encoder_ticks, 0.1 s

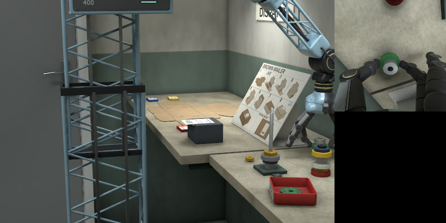R joints -40 90 42 68 -67 47 -145, 404 689 58, 0 -1 -100, -44 -90 1, 49, tips 0 -39 175, 30 101 174, 0 34 177, -30 97 175. Torso joints 883. Base. Camera 1917 -149 511, -96 20 -20, 20 98 -1
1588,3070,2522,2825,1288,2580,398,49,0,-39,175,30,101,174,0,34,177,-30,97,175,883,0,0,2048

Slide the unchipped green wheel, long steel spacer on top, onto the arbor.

1619,3020,2523,2893,1290,2582,413,35,0,-17,170,30,101,174,0,4,167,-30,95,176,884,0,0,2048
